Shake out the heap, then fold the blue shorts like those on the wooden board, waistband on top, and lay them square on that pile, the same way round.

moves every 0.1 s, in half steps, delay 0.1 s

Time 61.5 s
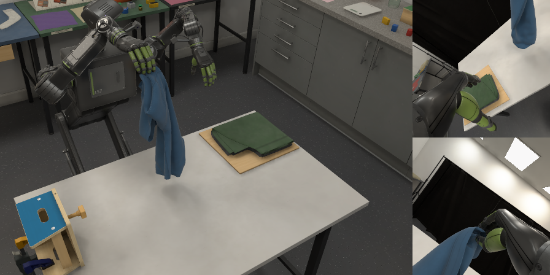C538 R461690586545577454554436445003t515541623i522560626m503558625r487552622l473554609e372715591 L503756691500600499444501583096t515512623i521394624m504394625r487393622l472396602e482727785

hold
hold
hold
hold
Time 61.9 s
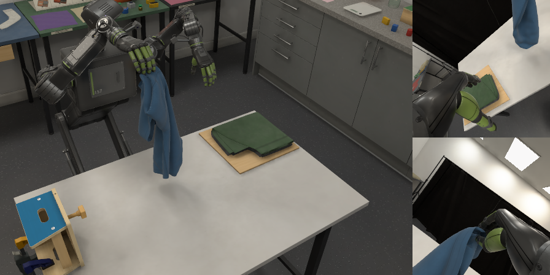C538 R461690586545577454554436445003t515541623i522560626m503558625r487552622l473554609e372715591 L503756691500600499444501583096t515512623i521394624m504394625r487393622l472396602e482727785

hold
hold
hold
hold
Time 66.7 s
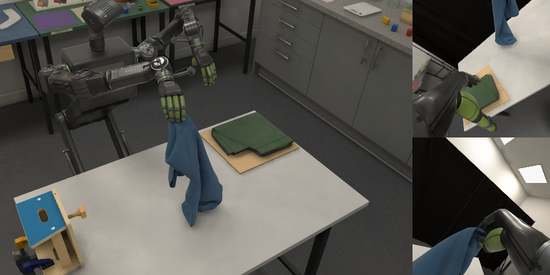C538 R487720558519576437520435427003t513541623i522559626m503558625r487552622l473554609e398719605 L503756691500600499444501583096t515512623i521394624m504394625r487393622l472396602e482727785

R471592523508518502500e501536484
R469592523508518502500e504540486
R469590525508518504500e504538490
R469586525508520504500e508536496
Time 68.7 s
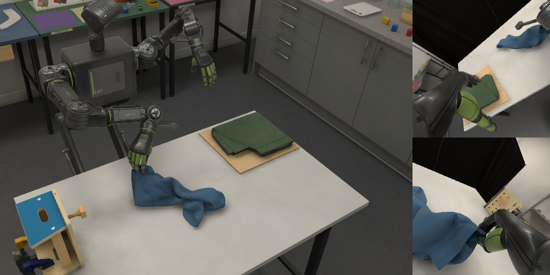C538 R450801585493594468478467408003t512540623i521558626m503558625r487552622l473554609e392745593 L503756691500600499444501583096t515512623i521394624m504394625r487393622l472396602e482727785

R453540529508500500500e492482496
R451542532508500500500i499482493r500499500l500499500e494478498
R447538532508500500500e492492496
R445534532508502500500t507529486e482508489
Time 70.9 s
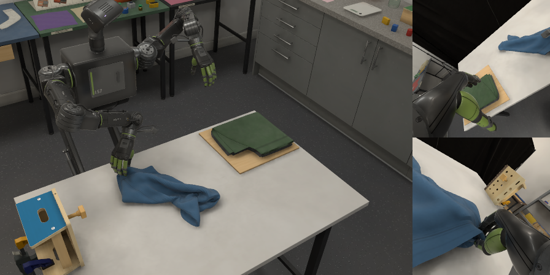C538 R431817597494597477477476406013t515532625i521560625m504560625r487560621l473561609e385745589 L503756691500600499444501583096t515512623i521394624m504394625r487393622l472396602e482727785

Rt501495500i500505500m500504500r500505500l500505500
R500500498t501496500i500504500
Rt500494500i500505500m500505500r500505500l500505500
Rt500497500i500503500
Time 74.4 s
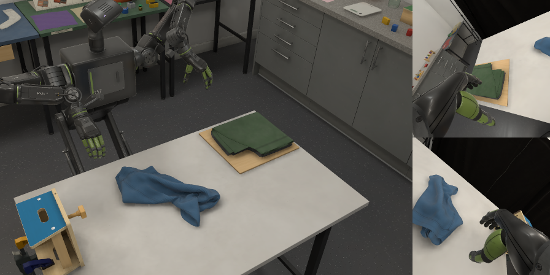C538 R406779584511598486561482423072t515503625i521590625m504590625r487590622l473591609e313722593 L499754676500600500405500531087t515504625i521402626m504401626r488401622l472401605e482695761

R473486477500482500500 L497498484500488500500t500502499i500499499m500500499e505488472
Lt500498500i500501500m500502500e502498490
L502500502t499509498i500495499m500498500l500499500
Ll501500500
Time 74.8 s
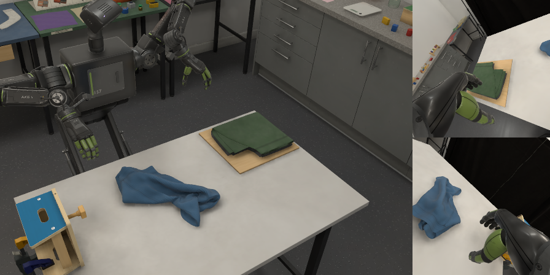C538 R401777580512598488569483430073t515503625i521591625m504590625r487591622l473590609e301730599 L498754673500600500403500523081t515500626i521404626m504403625r488401622l472401605e483691754

R500498500 Ll501500500
Lt500502499
hold
L504500500l499500500
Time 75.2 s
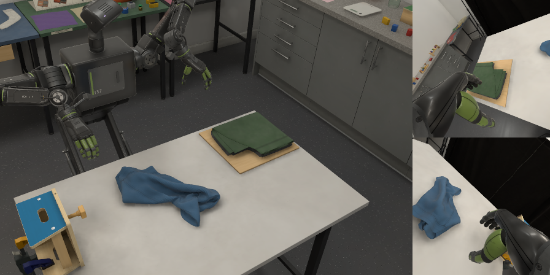C538 R401777580512598487569483430073t515503625i521591625m504590625r487591622l473590609e301730599 L498754673500600500403500523088t515505625i521401626m504402625r488401622l473401605e483691754

L510504502496502502500
L516510503494502506500
L520514503492502508500e517526519
L524520503490504508500e519532523
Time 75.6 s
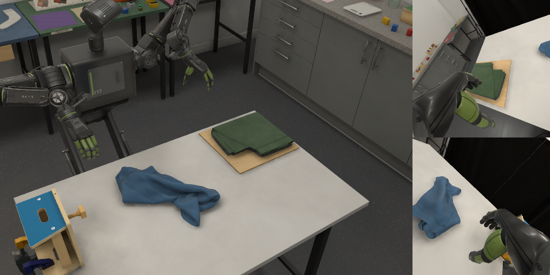C538 R401777580512598487569482430073t515503625i521591625m504590625r487591622l473590609e301730599 L500756673497600497403497524088t515505624i521401626m504402625r488401622l472401605e485694756

L526528503488506510500e523546527
L528536501488506512500
L528544497486508514500
L524552491484512514500
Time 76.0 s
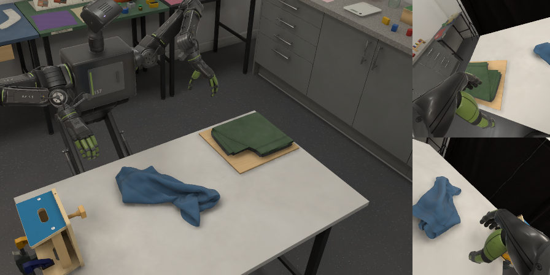C538 R401777580512598487569482430073t515503625i521591625m504590625r487591622l473590609e301730599 L506763673487599489405491529088t515505624i521401626m504402625r488401622l472401605e490704762

L516562486484516514500
L507570480484518514500
L495578470482522515500e536598503
L481582459482526515500e538606495
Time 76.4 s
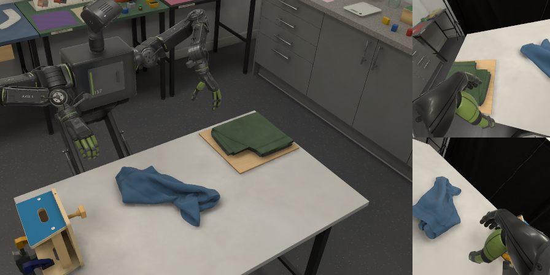C538 R401777580512598487569482430073t515503625i521591625m504590625r487591622l473590609e301730599 L509777669474594479411485543089t515505624i521401626m504402625r488401622l472401605e498722767

L464584449482530515500e535608483
L450580444484532510500e531606471
L440570438486534504500e531602459
L436560440490532494500e524596447
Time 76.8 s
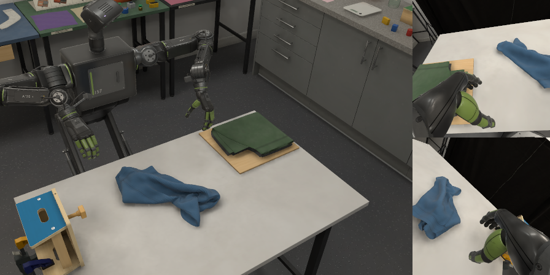C538 R401777580512598487569483430073t515503625i521591625m504590625r487591622l473590609e301730599 L500795658460588476425483564089t515505624i521401626m504402625r488401622l472401605e506746763

L436538440493530484500e522586433
L440522442497528476500e520576421
L448506440497526468500e517562413
R500498500 L450494438495522464500e513554406
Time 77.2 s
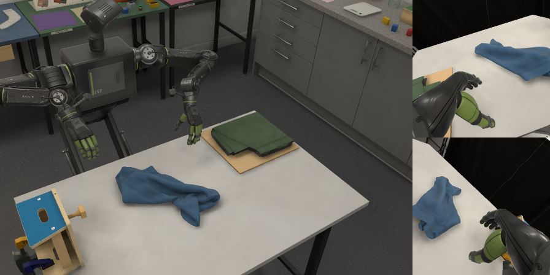C538 R401777580512598487569483430073t515503625i521591625m504590625r487591622l473590609e301730599 L487803644467592481441495580089t515505624i521401626m504402625r488401622l472401605e511765749

L450482440491520466500e507542406
L452474443489518466500e503528408
L452470449489516468500e499518408
L453468453489514470500e497512412
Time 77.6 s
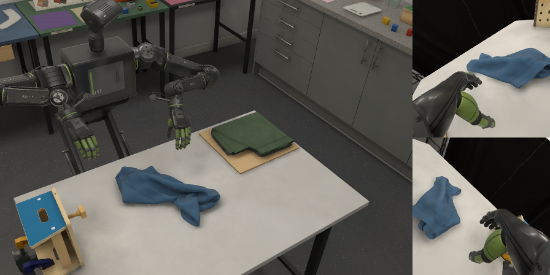C538 R401777580512598487569483430073t515503625i521591625m504590625r487591622l473590609e301729599 L477799631489597478454515588089t515505624i521401626m504402625r488401622l472401605e513775728

L453470461489512474500e493506420
L455474469489510480500e492504434
L461478475491510484500e490502444
L467482481494508486500e490500452
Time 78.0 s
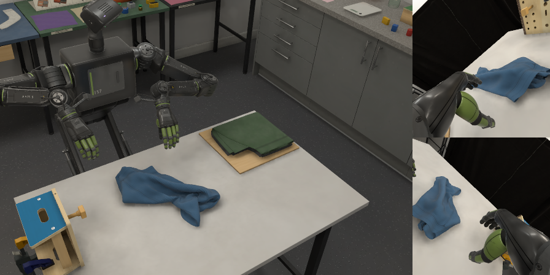C538 R401777580512598487569483430073t515503625i521591625m504590625r487591622l473590609e301729599 L468793622504596471466529590089t515505624i521401626m504402625r488401622l472401605e512776710

L474486487496506490500e493498464
L482490493496504494500
L490494496
hold
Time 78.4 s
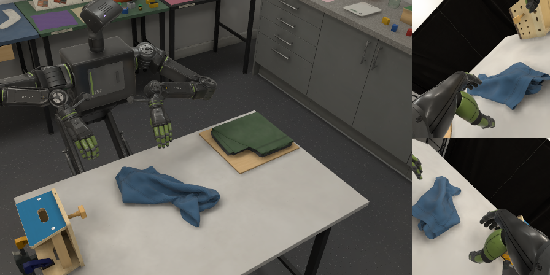C538 R401777580512598488569483430073t515503625i521591625m504590625r487591622l473590609e301729599 L463791619510594468472534590089t515505624i521401626m504402625r488401622l472401605e511776702

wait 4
L500498504
hold
L500496504
hold
L500498502
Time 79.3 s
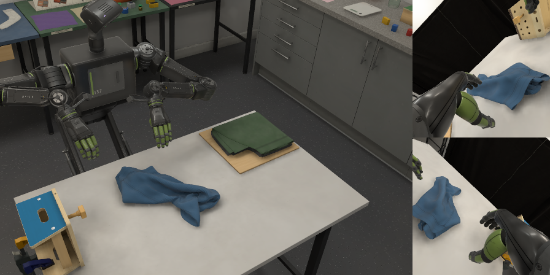C538 R401777580512598488569483430073t515503625i521591625m504590625r487591622l473590609e301729599 L463791619510594468472534590089t515505624i521401626m504402625r488401622l472401605e510776701

L500500502498500498500t500499500i500501500r500503500l501501501
L494510500496502498500t500493501i500502500m500502500l501502501
L488520498492502498500t500495500i500504500m500505500r500504500l500501500
L486524496490500496500i500504500r500503500l500503501
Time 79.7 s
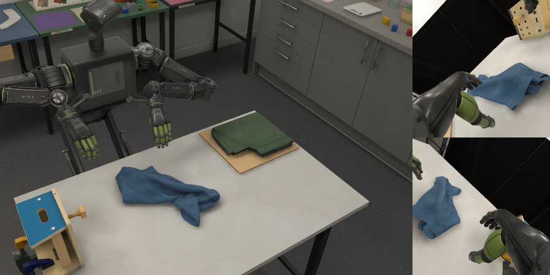C538 R401777580512598488569483430073t515503625i521591625m504590625r487591622l473590609e301729599 L462792619510594466472535589086t515503624i521403626m504402625r488403621l472402606e510777702

L484524497490500496500t500496500i500501500m500501500r500504500l500504502
L486524496490502496500t500485501i500507501m500504500r500503500
L488524496490502498500t500495500i500504500m500505500r500505500l500502501
L488526498490500498500
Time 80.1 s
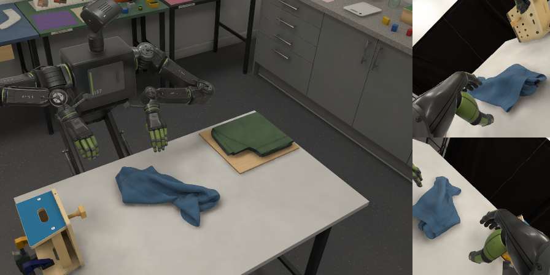C538 R401777580512598488569483430073t515503625i521591625m504590625r487591622l473590609e301729599 L459797617513590459474543587073t515495625i521407626m504406625r488408621l473408608e508783703

L490526498490500496500t500502499i500501499m500505500r500505500l500504501
L490524496490502496500i500502500m500504500e492518508
L492524498490502498500t500496500i500504500m500505500r500505500l500504500e494516512
L492526498488500498500i500504500m500504500e490520512
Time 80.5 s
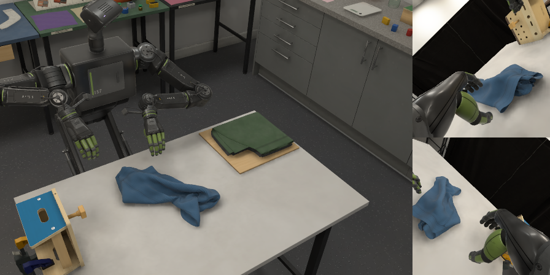C538 R401777580512598488569483430073t515503625i521591625m504590625r487591622l473590609e301729599 L457803616514587453475549583065t515493624i521411626m504413625r488413621l473412609e505788705

L492526498490500496500t500495500i500503500m500505500r500505500l500504500
L492526498490502496500i500504500
L494526500490502498500i500504500
L494526502i500500499
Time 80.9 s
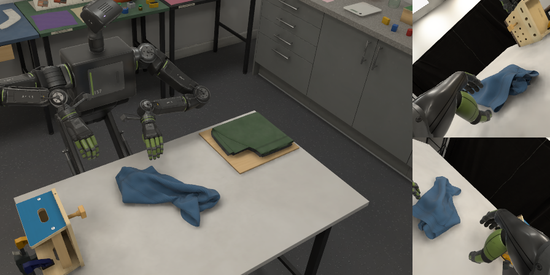C538 R401777580512598488569483430073t515503625i521591625m504590625r487591622l473590609e301729599 L455809615516582446477557579056t515488624i521416626m504419625r488418621l473416609e503793707

L496524500498500500500t500492500i500502500m500503500
L496524498t500501500i501500500m500501500
L496526498t500501500i500502500
L498526498m500499500
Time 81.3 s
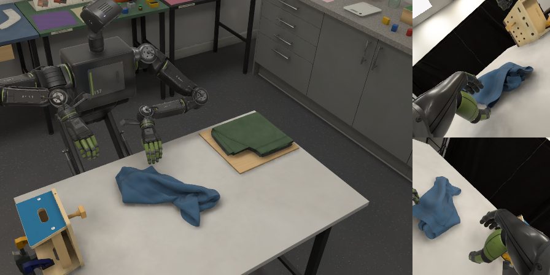C538 R401777580512598488569483430073t515503625i521591625m504590625r487591622l473590609e301729599 L454815614516581444477559578049t515483624i521418625m504421625r488419621l473417609e501796709

L500524498
L500514500
Lt501504501
Lt501506501
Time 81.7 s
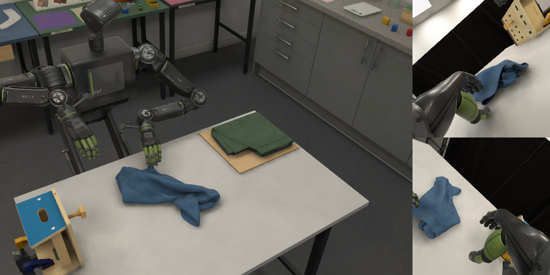C538 R401777580512598487569482430073t515503625i521591625m504590625r487591622l473590609e301729599 L454818614516581443477559578047t514482624i521419625m504420625r488419621l473417609e500798710

Lt501508501
Lt501509501
L506506492t502510501
L507504484t502511501e502494486
L507504480
